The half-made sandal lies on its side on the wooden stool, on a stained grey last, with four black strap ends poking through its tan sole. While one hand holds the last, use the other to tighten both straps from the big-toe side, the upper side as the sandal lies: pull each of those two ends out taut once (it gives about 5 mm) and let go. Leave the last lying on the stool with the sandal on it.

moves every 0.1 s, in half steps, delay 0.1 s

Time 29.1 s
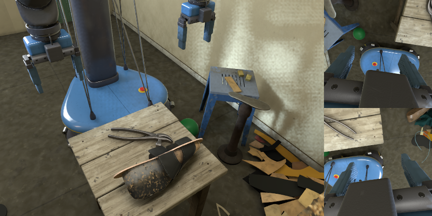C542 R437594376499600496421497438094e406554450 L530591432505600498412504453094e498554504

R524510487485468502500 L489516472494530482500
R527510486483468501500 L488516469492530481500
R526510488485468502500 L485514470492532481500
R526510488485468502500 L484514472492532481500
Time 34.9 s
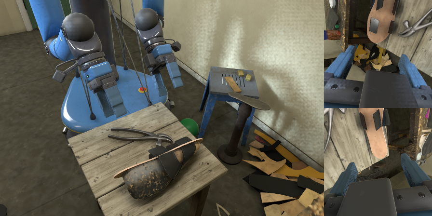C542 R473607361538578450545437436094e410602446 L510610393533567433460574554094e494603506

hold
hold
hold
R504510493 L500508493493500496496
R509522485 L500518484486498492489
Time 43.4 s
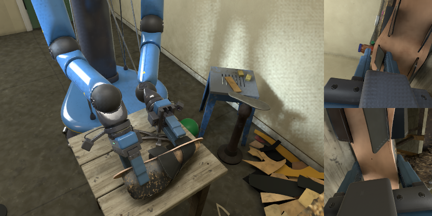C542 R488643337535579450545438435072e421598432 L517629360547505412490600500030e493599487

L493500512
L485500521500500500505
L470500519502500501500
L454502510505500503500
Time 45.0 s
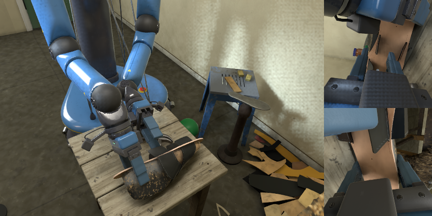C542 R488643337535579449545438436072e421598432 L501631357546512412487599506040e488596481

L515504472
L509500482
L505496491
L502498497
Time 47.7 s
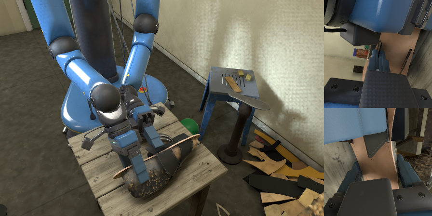C542 R488643338536578449547437438073e420599433 L502632355548510413487599505002e487595478

L505498496504502500528
L505496499
hold
hold
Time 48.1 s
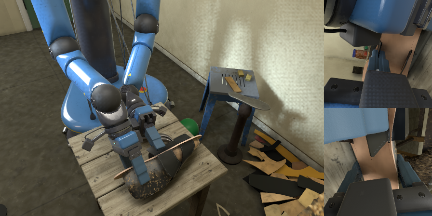C542 R488643337536579450546438436072e421598432 L503631353547512413487599507005e488595478

hold
L497500501
R500496500501500498515 L497500501498500499504
L494498510
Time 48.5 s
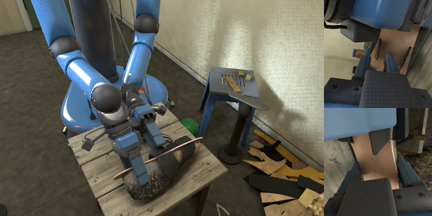C542 R488643337535579450545439435072e421598432 L503632354547512413488599507034e488595479

L488496523500500500510
L483490536
L481488547500500500511
R498498503 L487482548
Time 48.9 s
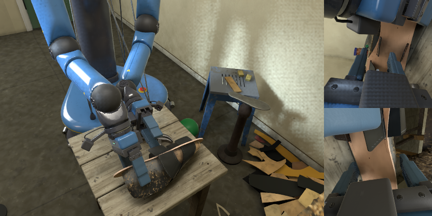C542 R488642337535579450545438435087e421598431 L499630362547512413487599507055e488599488

R496492507 L494474548500500500511
R492480514 L499468548
R484468523 L503468546500500500511
R479452532 L504468544
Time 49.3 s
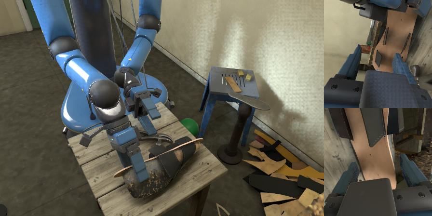C542 R486638340535579450545438435087e419599434 L499624373547513413487599507077e490602500

R475440538500500500507 L503466546498500499511
R471436541 L503466546
R471436541 L504468544498500499506
R477446535 L503474537
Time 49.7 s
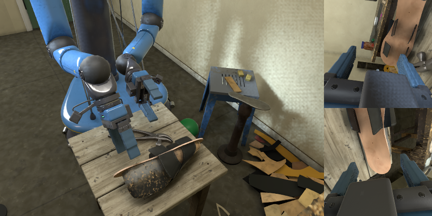C542 R479624349536579450545438435094e414601441 L499616383547512413487599507094e493603511

R483462525 L502482524
R491482511 L500490512
hold
R500500500
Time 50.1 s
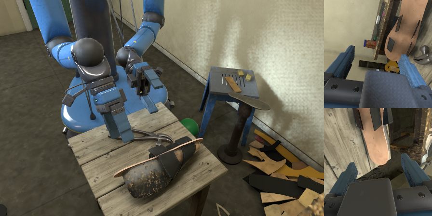C542 R477619352535579450545438435094e413602442 L499614386547512413488599507094e494603515

hold
hold
R500498500
hold
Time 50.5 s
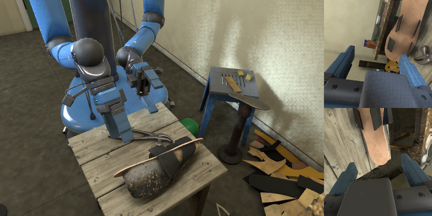C542 R477619352535579450545438435094e413602442 L499614386547512413488599507094e494603514

hold
hold
hold
hold
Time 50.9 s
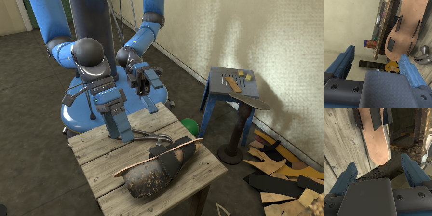C542 R477619352535579450545438435094e413602442 L499614386547512413488599507094e494603514

done
